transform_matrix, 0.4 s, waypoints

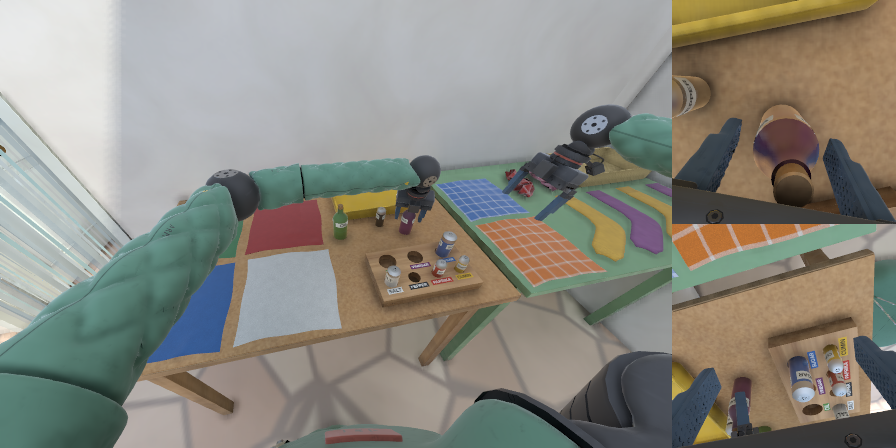R 522 -638 213, 2 29 -96, -100 5 0, 110. L 679 -401 71, 19 -9 -98, -42 -91 0, 68. Base. Head -12 42. Camera 142 -27 592, 72 -15 -68, -21 -98 -1
right matrix: -0.052 -0.999 0.017 0.522 -0.955 0.055 0.292 -0.638 -0.292 -0.001 -0.956 0.213; gripper: 0.110
left matrix: 0.886 -0.423 0.189 0.679 -0.412 -0.906 -0.093 -0.401 0.210 0.005 -0.978 0.071; gripper: 0.068
base: 0.000 0.000 0.000
head: -0.210 0.734

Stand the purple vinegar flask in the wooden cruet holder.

right matrix: -0.052 -0.999 0.017 0.522 -0.955 0.055 0.292 -0.638 -0.293 -0.001 -0.956 0.213
left matrix: 0.886 -0.423 0.189 0.680 -0.412 -0.906 -0.095 -0.402 0.211 0.006 -0.977 0.066
